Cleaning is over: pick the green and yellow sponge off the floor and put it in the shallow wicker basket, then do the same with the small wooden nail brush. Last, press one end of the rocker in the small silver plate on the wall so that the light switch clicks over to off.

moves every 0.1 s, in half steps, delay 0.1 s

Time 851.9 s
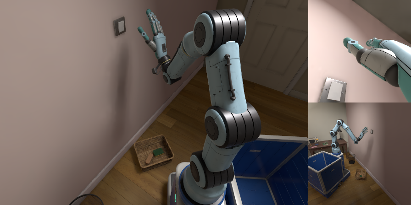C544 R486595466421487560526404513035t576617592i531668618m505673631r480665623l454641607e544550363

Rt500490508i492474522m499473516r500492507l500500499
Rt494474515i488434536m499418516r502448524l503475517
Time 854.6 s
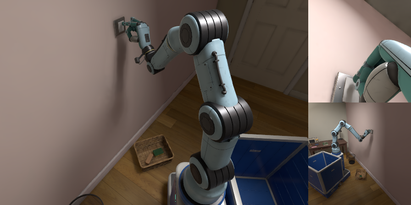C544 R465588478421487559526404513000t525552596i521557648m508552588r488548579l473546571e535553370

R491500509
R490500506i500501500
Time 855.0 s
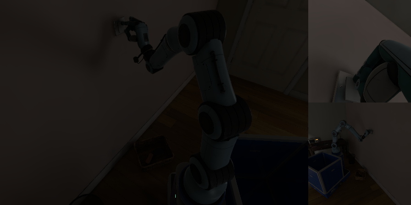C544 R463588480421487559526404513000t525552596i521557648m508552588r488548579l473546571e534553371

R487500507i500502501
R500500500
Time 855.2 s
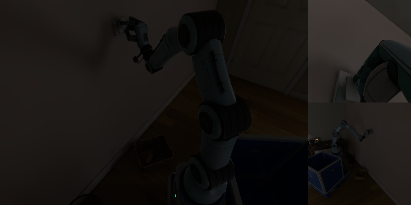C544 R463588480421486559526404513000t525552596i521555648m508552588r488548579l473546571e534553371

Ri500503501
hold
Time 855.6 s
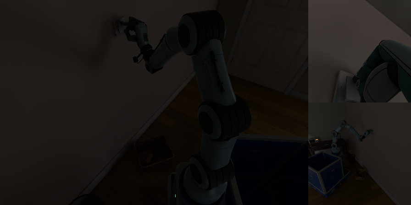C544 R463588480421487559526404513000t525552596i521556648m508552588r488548579l473546571e534553371

R500500500
hold
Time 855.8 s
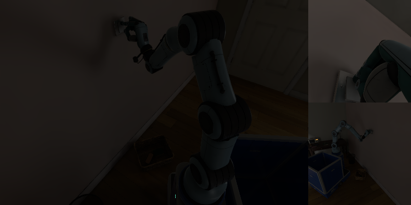C544 R463588480421487559526404513000t525552596i521556648m508552588r488548579l473546571e534553371

R507500495
R519500485i499500500
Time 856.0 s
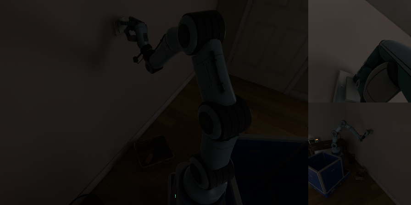C544 R463588480421487559526404513000t525552596i520557648m508552588r488548579l473546571e534553371

R542502472
R562508458i500499500
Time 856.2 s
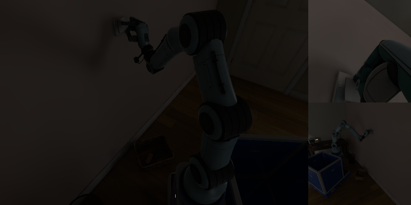C544 R466588478421487560526404513000t525552596i520557648m508552588r488548579l473546571e536552369

R579512448
R586512443
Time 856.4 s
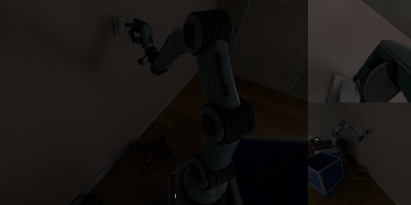C544 R473589473421487560526404513000t525552596i520557648m508552588r488548579l473546571e539551366

R584512447
R572510452
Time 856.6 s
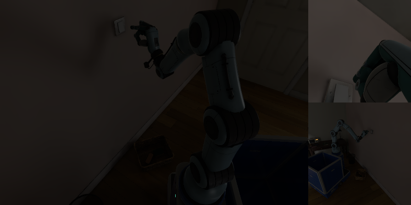C544 R480590468421487560526404513000t525552596i520557648m508552588r488548579l473546571e543549362

R554508465
R537504476
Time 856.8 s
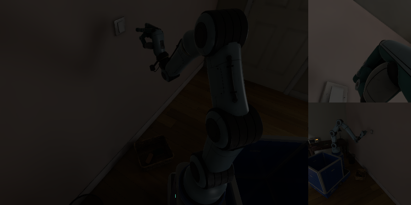C544 R486591465421487560526404513000t525552596i520557648m508552588r488548579l473546571e545548359

R520502488
hold
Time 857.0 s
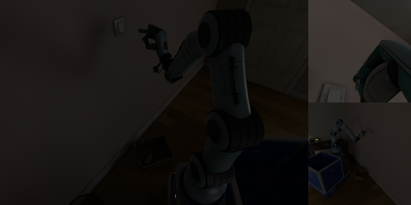C544 R488591463421487560526404513000t525552596i520557648m508552588r488548579l473546571e546548358

hold
hold
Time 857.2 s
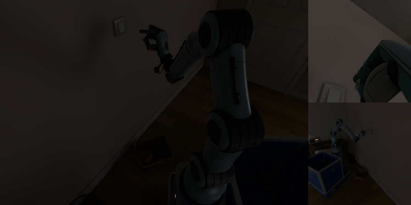C544 R488591463421487560526404513000t525552596i520557648m508552588r488548579l473546571e546548358

R500500500t500501501i500502501
Rt499500514i499514504m499500508r500499502
Rt497488537i500532505m498509532r500497519l501497510
Rt494458550i501554502m497540554r498520553l500504537
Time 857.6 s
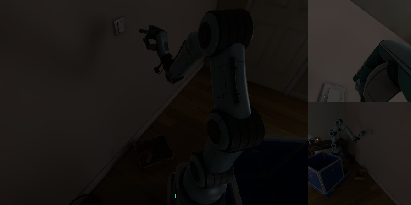C544 R488591463421487560526404513000t525553604i520565650m507551593r488547580l474546571e546548358

Rt494438536i504552497m498568549r497560562l495537556
Rt496448515i505536495m499562527r497576543l487569543
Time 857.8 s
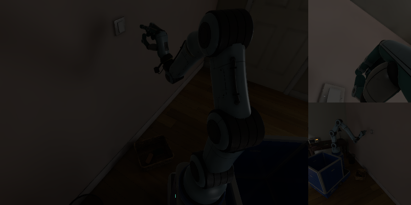C544 R488591463421487560526404513039t521529642i520600653m504573635r487552617l478546596e546548358

Rt499473500m501535506r500550515l494571514
Rt500490498m500513500r500522499l502539496
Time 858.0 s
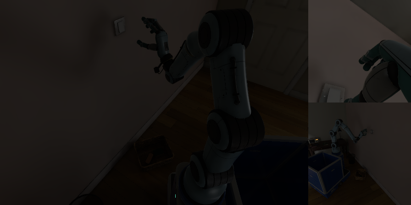C544 R488591463421487559526404513109t518493648i524622649m504618650r485609646l463595632e546548358

Rt500496499r500511498l503516493
Rl501508496
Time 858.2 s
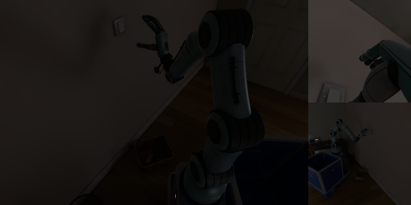C544 R488591463421487560526404513114t518489647i525623649m505623649r485618646l466615626e546548358

hold
Rr500501500
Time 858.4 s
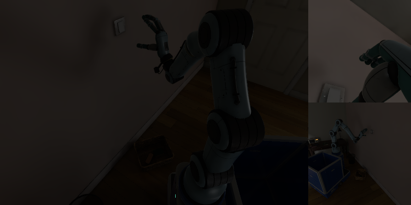C544 R488591463421487560526404513114t518487647i525623649m504625649r485625644l467621623e546548358

hold
hold
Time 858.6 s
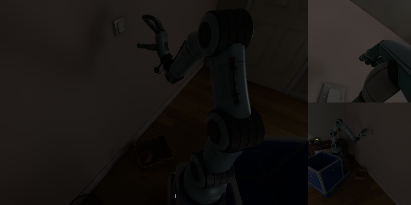C544 R488591463421487560526404513114t518487647i525623649m504625649r485625644l467623622e546548358

hold
hold
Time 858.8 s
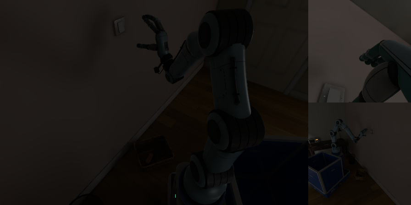C544 R488591463421487560526404513114t518487647i525623649m504625649r485625645l467623622e546548358

hold
hold
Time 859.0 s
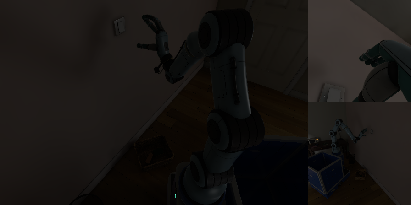C544 R488591463421487560526404513114t518487647i525623649m504625649r485625645l467623622e546548358

hold
hold
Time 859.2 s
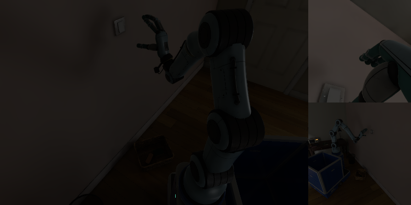C544 R488591463421487560526404513114t518487647i525623649m504625649r485625645l467623622e546548358

done
